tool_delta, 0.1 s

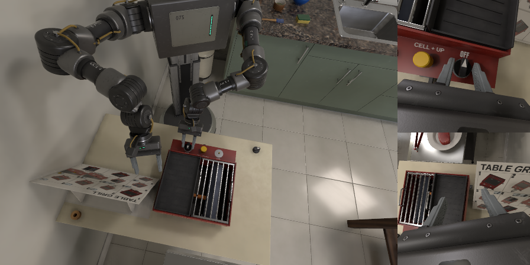R -148 693 189, 7 82 -56, -99 0 -13, 70. L -11 897 365, -11 81 -58, -98 0 18, 38. Base. Camera 1027, 4 90 44, 100 -5 0

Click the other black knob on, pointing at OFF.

R500500500 L506499491 B500500500
